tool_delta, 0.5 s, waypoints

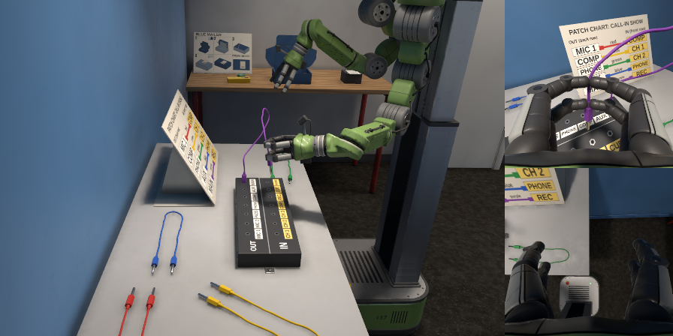R 119 420 1697, -49 87 -7, -7 5 100, 126, tips 18 -74 147, 18 74 147, -18 74 147, -18 -74 147. L 53 476 1143, -93 20 29, 32 11 94, 0, tips 18 7 131, 18 -7 131, -18 -8 130, -18 9 129. Base. Camera 678, 1 43 90, 100 -3 0

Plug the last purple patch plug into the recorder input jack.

R500500500t500500500i500500500m500500500r500500500 L451499504500508485500t500494497i500509495m500506497r500495498
